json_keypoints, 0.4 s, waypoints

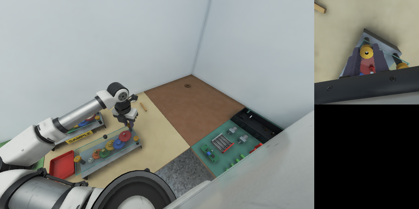R 605 -40 110, 1 -1 -100, -66 -75 0, 25. Base. Camera 244 -35 591, 64 -31 -71, -43 -90 0
{"arm": {"points": [604.6, -39.3, 229.8, 619.9, -23.1, 109.8, 590.6, -56.6, 109.8]}, "base": [0.0, 0.0, 0.000]}

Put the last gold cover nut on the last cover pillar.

{"arm": {"points": [604.0, -39.8, 228.3, 629.0, -23.2, 108.4, 579.4, -56.0, 108.2]}, "base": [0.0, 0.1, 0.000]}
